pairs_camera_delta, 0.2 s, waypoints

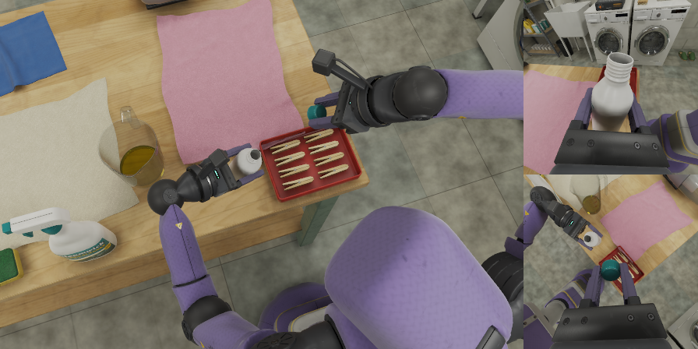R 92 -96 711, -60 3 80, 28 -93 23, 26. L -21 -25 870, 82 -37 44, 44 89 -8, 45. Camera 994, 0 -33 -94

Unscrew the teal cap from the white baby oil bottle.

R: position x=+0 y=+0 z=+0 rotation rx=+0.0 ry=+0.1 rz=+0.0 grip=-26 | L: position x=+6 y=+19 z=+24 rotation rx=-3.5 ry=+7.2 rz=-2.5 grip=-10
